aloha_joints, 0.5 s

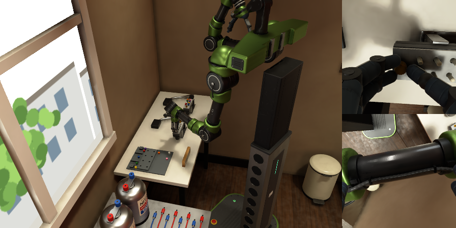R joints -5 79 126 -4 115 2, 274 -196 1626, 0 0 -100, 100 0 0, 126, tips 0 -75 146, 12 74 147, -12 74 147. L joints -6 6 90 32 -76 119, 524 125 956, -2 4 -100, 44 -90 -4, 9, tips 0 18 144, 12 -7 146, -12 -9 147. Torso joints 815. Base. Camera -663 1274 2261, 60 -56 -58, -71 -70 -5
[-0.097, 0.096, 1.573, 0.565, -1.329, 2.085, 0.07, 0.000, 0.018, 0.144, 0.012, -0.007, 0.146, -0.012, -0.009, 0.147, -0.091, 1.383, 2.202, -0.065, 2.000, 0.043, 1.00, 0.000, -0.075, 0.146, 0.012, 0.074, 0.147, -0.012, 0.074, 0.147, 0.815, 0.000, 0.000, 0.000]

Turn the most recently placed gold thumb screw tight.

[-0.187, 0.020, 1.653, 0.140, -1.016, 2.920, 0.00, 0.000, 0.013, 0.143, 0.012, -0.002, 0.145, -0.012, -0.002, 0.144, -0.090, 1.381, 2.200, -0.064, 2.004, 0.042, 1.00, 0.000, -0.075, 0.146, 0.012, 0.074, 0.147, -0.012, 0.074, 0.147, 0.815, 0.000, 0.000, 0.000]
